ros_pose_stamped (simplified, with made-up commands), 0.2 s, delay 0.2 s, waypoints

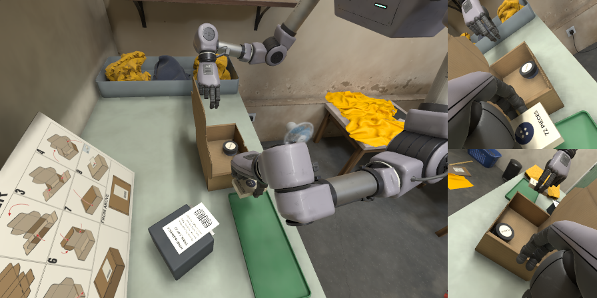R 454 -139 131, 0 0 -100, 9 100 0, 52, tips 15 13 125, 23 80 125, 5 80 126, -11 40 66, -27 37 60. L 442 251 114, -1 0 -100, -9 100 0, 50, tips 15 -13 124, 23 -78 125, 5 -77 125, -12 -42 56, -28 -39 51. Base. Camera 628 547 566, -23 -68 -70, -96 26 7
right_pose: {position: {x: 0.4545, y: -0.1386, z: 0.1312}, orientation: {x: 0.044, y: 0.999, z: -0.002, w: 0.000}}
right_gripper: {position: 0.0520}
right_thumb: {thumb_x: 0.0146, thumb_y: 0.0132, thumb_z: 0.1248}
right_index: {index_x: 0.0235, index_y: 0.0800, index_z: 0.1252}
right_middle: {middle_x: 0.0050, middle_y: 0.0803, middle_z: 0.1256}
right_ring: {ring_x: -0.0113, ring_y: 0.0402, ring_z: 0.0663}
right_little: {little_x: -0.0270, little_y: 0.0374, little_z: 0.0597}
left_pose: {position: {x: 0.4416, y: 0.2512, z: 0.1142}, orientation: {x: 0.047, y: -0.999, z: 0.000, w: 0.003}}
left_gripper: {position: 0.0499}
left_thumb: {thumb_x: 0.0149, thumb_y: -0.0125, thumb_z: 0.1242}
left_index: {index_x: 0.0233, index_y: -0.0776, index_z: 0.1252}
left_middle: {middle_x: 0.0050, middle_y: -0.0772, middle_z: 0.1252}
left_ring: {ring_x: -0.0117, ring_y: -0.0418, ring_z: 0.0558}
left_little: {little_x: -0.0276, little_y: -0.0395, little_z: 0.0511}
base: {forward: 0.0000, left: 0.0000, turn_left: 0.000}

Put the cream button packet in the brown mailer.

right_pose: {position: {x: 0.4543, y: -0.1386, z: 0.1307}, orientation: {x: 0.044, y: 0.999, z: -0.002, w: 0.000}}
right_gripper: {position: 0.0519}
right_thumb: {thumb_x: 0.0147, thumb_y: 0.0132, thumb_z: 0.1248}
right_index: {index_x: 0.0240, index_y: 0.0798, index_z: 0.1253}
right_middle: {middle_x: 0.0050, middle_y: 0.0804, middle_z: 0.1256}
right_ring: {ring_x: -0.0112, ring_y: 0.0400, ring_z: 0.0670}
right_little: {little_x: -0.0269, little_y: 0.0372, little_z: 0.0599}
left_pose: {position: {x: 0.4559, y: 0.1899, z: 0.1142}, orientation: {x: 0.190, y: -0.982, z: -0.002, w: -0.001}}
left_gripper: {position: 0.0354}
left_thumb: {thumb_x: 0.0160, thumb_y: -0.0276, thumb_z: 0.1222}
left_index: {index_x: 0.0223, index_y: -0.0692, index_z: 0.1241}
left_middle: {middle_x: 0.0050, middle_y: -0.0698, middle_z: 0.1234}
left_ring: {ring_x: -0.0115, ring_y: -0.0418, ring_z: 0.0557}
left_little: {little_x: -0.0274, little_y: -0.0395, little_z: 0.0510}
base: {forward: 0.0000, left: 0.0003, turn_left: 0.000}
